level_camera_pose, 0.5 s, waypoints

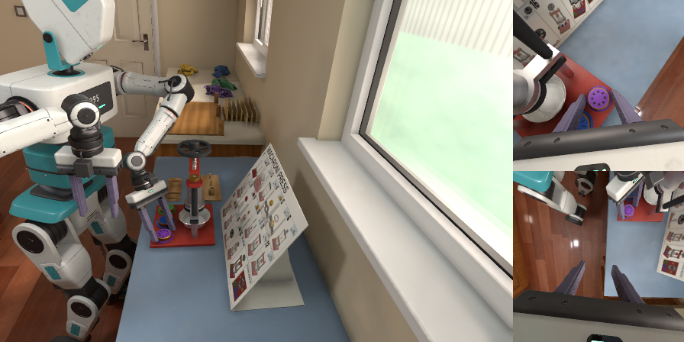R -346 518 654, 0 100 0, 100 0 4, 64. L -249 751 856, 38 88 -27, -58 0 -81, 64. Base. Camera 786, 4 49 87, 100 -9 0
R414630414500600500600500504064 L438688464538588473442500419064 B500500500

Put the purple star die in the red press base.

L436677467538589474444500417064
